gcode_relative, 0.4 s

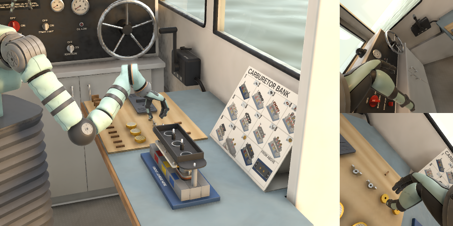R 437 -430 78, 0 0 -100, 85 -53 0, 26, tips 13 20 104, 18 58 105, 4 58 105. L 440 370 383, 0 0 -100, -100 0 0, 81, tips 13 10 103, 18 -89 104, 3 -89 105. Base. Camera -817 -1516 786, 72 58 -39, 63 -78 0

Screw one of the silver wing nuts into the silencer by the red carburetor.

T1 G91 G1 X25.3 Y32.9 Z-27.0 A0.0 B0.0 C0.0 S25.6
T2 G91 G1 X0.2 Y0.3 Z-0.2
